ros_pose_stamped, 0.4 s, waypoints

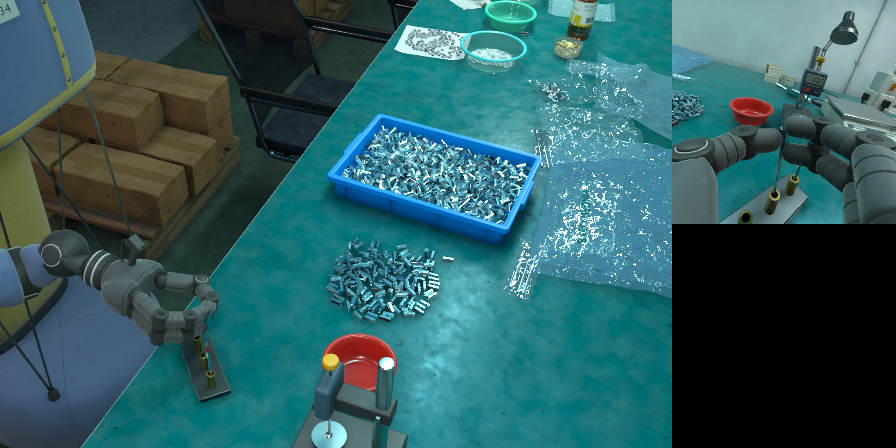R 711 -358 120, 99 -4 -13, -1 -98 18, 0, tips 0 -13 158, 15 9 160, -15 9 160. Camera 1170 -1036 978, -27 72 -64, 93 37 2
pose: {position: {x: 0.7108, y: -0.3580, z: 0.1204}, orientation: {x: 0.751, y: 0.057, z: 0.654, w: 0.073}}
gripper: {position: 0.0003}
thumb: {thumb_x: 0.0000, thumb_y: -0.0134, thumb_z: 0.1582}
index: {index_x: 0.0152, index_y: 0.0095, index_z: 0.1599}
middle: {middle_x: -0.0152, middle_y: 0.0094, middle_z: 0.1598}

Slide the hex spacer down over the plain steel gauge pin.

pose: {position: {x: 0.7125, y: -0.3583, z: 0.1194}, orientation: {x: 0.751, y: 0.057, z: 0.653, w: 0.073}}
gripper: {position: 0.0000}
thumb: {thumb_x: 0.0000, thumb_y: -0.0126, thumb_z: 0.1575}
index: {index_x: 0.0152, index_y: 0.0084, index_z: 0.1591}
middle: {middle_x: -0.0152, middle_y: 0.0086, middle_z: 0.1588}
